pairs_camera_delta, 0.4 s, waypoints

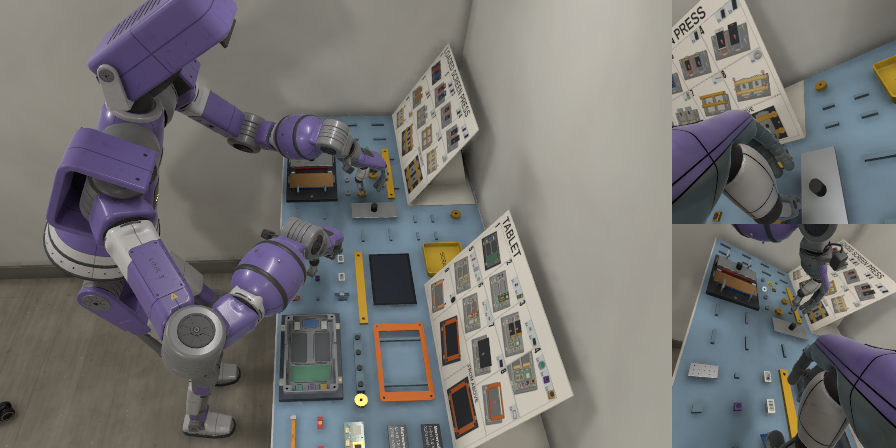R -32 86 1268, -1 68 74, 47 -65 60, 36, tips 15 11 112, 15 82 114, 6 43 74, -10 40 66. L 93 -97 1489, 0 68 73, -90 31 -29, 27, tips 15 -26 124, 24 -68 126, 6 -68 125, -10 -40 66. Base. Camera 1112, 0 -68 -74

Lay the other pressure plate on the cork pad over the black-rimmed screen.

R: position x=+0 y=+0 z=+0 rotation rx=+0.1 ry=+0.0 rz=+0.0 thumb thumb_x=+0 thumb_y=+0 thumb_z=+0 index index_x=-1 index_y=+0 index_z=-1 middle middle_x=+0 middle_y=+0 middle_z=+0 ring ring_x=+0 ring_y=+0 ring_z=-1 | L: position x=+12 y=+26 z=+6 rotation rx=+0.6 ry=-4.4 rz=-4.4 grip=-1 thumb thumb_x=+0 thumb_y=+0 thumb_z=+0 ring ring_x=+0 ring_y=+0 ring_z=+0 | base forward=+0 left=+0 turn_left=+0.0
